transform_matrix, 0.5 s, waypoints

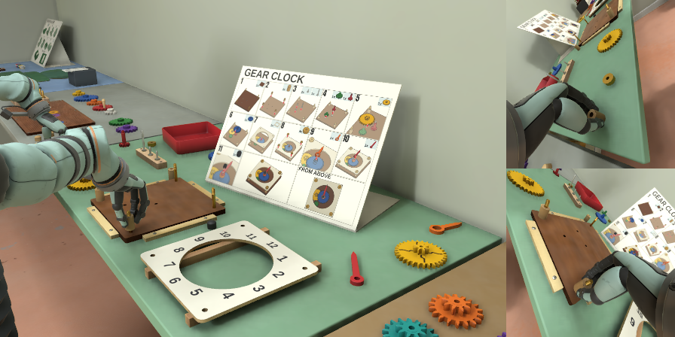R 399 -238 41, -1 7 -100, 89 46 2, 11, tips 14 23 105, 18 48 106, 3 45 104. L 394 325 21, 0 0 -100, -67 74 0, 12, tips 14 -26 105, 18 -50 106, 3 -50 106. Base. Camera 132 -1080 461, 51 78 -36, 83 -55 -2
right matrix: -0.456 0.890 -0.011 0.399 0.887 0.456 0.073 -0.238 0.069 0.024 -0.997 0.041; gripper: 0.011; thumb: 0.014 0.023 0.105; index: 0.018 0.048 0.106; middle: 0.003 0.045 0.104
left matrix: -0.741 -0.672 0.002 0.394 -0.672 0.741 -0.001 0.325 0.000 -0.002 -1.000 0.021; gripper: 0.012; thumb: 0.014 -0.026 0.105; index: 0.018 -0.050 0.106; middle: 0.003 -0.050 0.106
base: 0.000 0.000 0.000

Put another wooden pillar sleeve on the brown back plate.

right matrix: -0.456 0.890 -0.008 0.399 0.888 0.455 0.072 -0.239 0.068 0.025 -0.997 0.034; gripper: 0.000; thumb: 0.015 0.030 0.103; index: 0.017 0.042 0.104; middle: 0.004 0.045 0.105
left matrix: -0.741 -0.672 0.002 0.394 -0.672 0.741 -0.002 0.325 0.000 -0.003 -1.000 0.021; gripper: 0.000; thumb: 0.014 -0.034 0.103; index: 0.017 -0.045 0.104; middle: 0.003 -0.048 0.105
